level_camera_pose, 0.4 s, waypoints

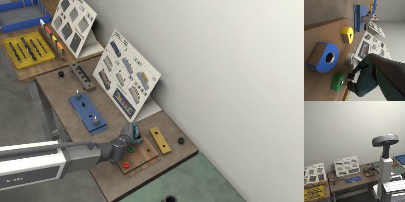R 29 1055 772, 71 60 36, -45 0 89, 9, tips 15 28 122, 15 67 123, 6 36 87, -9 31 78, -18 32 70. Base. Camera 1093, 6 72 69, 100 -9 0
R507764443571560536455500589009t500500500i500500500m500500500r500500500l500500500 B500500500

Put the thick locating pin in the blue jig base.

R507764443571560536455500589000t500509500i501495499r500500499
